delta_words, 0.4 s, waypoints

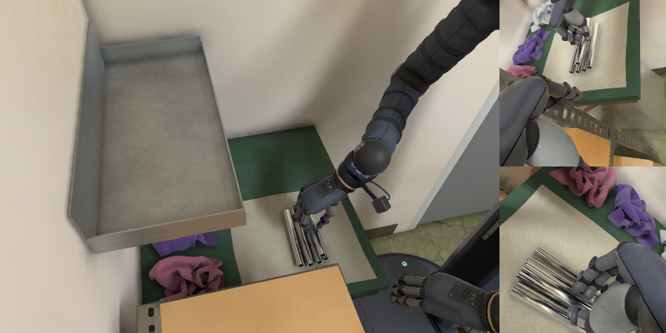R 149 769 466, 1 100 -4, -98 0 -20, 13, tips 15 34 124, 21 61 125, 5 62 125, -13 60 122, -28 59 109. L 319 675 235, 0 100 0, 69 0 -73, 96, tips 15 12 123, 21 -106 124, 4 -106 125, -13 -107 122, -28 -104 102. Camera 818, 0 76 64, 100 1 0

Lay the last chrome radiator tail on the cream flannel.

R down 4 ccw 1 close 13t499511497i500493498m500498499r501498499l500500500 L right 0
